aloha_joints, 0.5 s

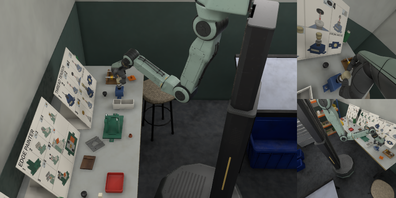R joints 16 7 101 -12 -73 19, 597 -169 99, 0 0 -100, 82 -57 0, 16, tips 22 32 129, 23 81 130, 8 52 88, -14 48 78. Torso joints 743. Base. Camera -103 1222 1313, 26 -70 -66, -94 -34 -1
[0.276, 0.121, 1.770, -0.205, -1.281, 0.324, 0.14, 0.022, 0.032, 0.129, 0.023, 0.081, 0.130, 0.008, 0.052, 0.088, -0.014, 0.048, 0.078, 0.743, 0.000, 0.000, 0.000]

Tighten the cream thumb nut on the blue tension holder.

[0.447, 0.163, 1.711, 0.282, -1.291, -0.457, 0.14, 0.022, 0.032, 0.129, 0.022, 0.081, 0.130, 0.008, 0.052, 0.090, -0.014, 0.048, 0.079, 0.743, 0.000, 0.000, 0.000]
